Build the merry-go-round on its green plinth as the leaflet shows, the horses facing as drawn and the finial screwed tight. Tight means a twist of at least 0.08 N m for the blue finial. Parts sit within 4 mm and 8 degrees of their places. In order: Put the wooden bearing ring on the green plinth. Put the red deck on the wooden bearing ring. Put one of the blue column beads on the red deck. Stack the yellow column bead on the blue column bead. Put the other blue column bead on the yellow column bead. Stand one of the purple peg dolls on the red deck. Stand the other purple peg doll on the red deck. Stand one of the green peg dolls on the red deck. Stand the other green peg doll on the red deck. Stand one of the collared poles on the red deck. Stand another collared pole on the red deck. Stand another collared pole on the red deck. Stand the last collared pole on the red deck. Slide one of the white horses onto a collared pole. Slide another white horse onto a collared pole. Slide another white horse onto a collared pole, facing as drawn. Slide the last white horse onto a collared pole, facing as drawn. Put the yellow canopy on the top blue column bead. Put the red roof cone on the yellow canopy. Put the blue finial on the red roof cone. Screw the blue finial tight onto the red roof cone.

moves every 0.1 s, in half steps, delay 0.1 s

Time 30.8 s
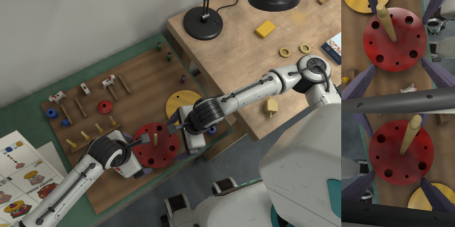C569 R515706298473596496480499598117e603637329 L486705286523596516553501415118e429631214

hold
R489498494497498506509 L510502501500504497508
R490498496 L508502500
R494498497 L504502499
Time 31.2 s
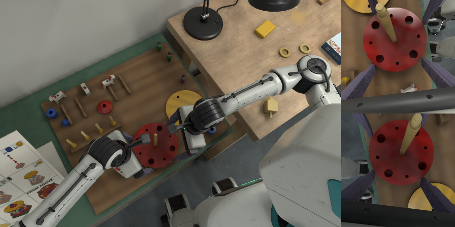C569 R515706298473596495480499598117e603637329 L486705286523596516553501415118e429631214

R500498500 L499502496
R507500501 L492502497
R508500503 L492500497
R507500501 L494500497
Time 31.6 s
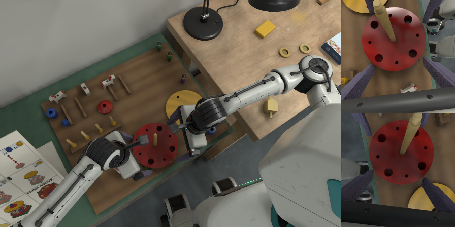C569 R515706298471596495479499598126e604638329 L485705286525596515552500415126e429631213

R503500500
hold
hold
R500472500 L493474499
R506450503500506497460 L483446497
